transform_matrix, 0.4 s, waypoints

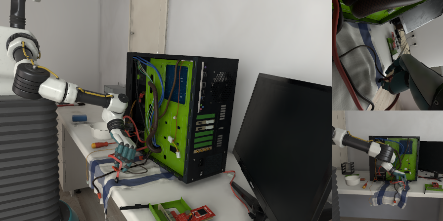R 296 -635 787, -37 -29 -88, 40 -91 13, 11, tips 15 29 124, 15 65 126, 6 44 74, -10 41 66, -21 39 59. Camera -17 -1414 1188, 52 83 -21, 85 -52 6
matrix: 0.835 0.404 -0.373 0.296 0.309 -0.906 -0.289 -0.635 -0.454 0.126 -0.882 0.787; gripper: 0.011; thumb: 0.015 0.029 0.124; index: 0.015 0.065 0.126; middle: 0.006 0.044 0.074; ring: -0.010 0.041 0.066; little: -0.021 0.039 0.059

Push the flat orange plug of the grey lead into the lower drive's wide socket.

matrix: 0.835 0.404 -0.372 0.296 0.306 -0.905 -0.295 -0.635 -0.456 0.133 -0.880 0.787; gripper: 0.006; thumb: 0.015 0.034 0.124; index: 0.016 0.059 0.126; middle: 0.006 0.044 0.073; ring: -0.010 0.041 0.065
